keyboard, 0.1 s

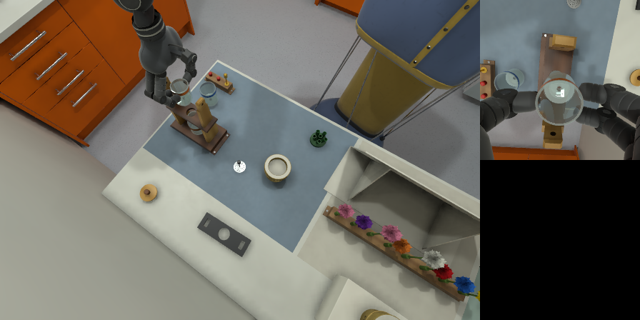R -188 531 390, 5 100 -9, -53 -5 -85, 40, tips 0 -34 158, 15 30 160, -15 27 160. Base. Camera 782, -4 94 33, 100 4 0

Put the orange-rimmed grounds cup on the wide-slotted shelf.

> a1 f14 w1 e1 l1 x15
